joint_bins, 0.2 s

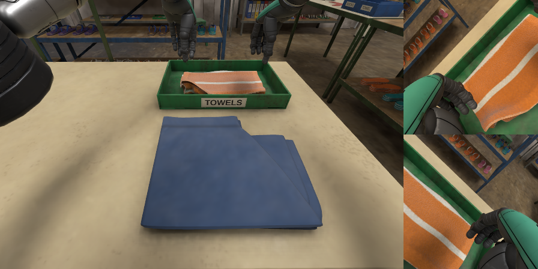R joints 124 30 -87 61 82 -71 24, 750 -167 131, 0 0 -100, 99 15 0, 55, tips 15 12 124, 21 82 125, 4 82 125, -12 82 122, -28 85 110. L joints 124 3 -82 33 80 -82 22, 736 38 134, -17 3 -98, -97 16 18, 34, tips 15 -23 124, 21 -72 126, 4 -72 125, -13 -72 122, -27 -75 110. Torso joints 98. Base. Head 0 24. Camera 240 0 304, 72 0 -69, 0 -100 0

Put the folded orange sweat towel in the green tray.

121 116 130 107 130 134 114 147 128 128 128 128 128 128 128 128 128 128 128 128 128 128 128 129 102 130 78 130 129 104 70 128 126 128 128 131 128 128 129 128 128 131 128 128 131 128 128 128 128 128 128 128
